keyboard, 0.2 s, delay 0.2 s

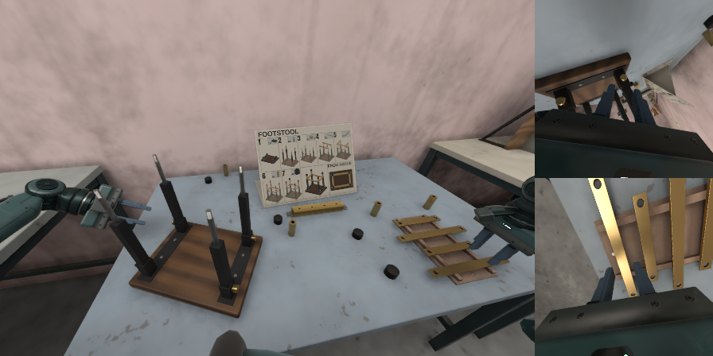R 576 432 285, -1 100 -1, -13 1 99, 34. L -371 396 386, 79 57 23, 19 -57 80, 31. Base. Head -10 34. Camera 502, 0 56 83, 100 0 0

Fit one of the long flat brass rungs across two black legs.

-
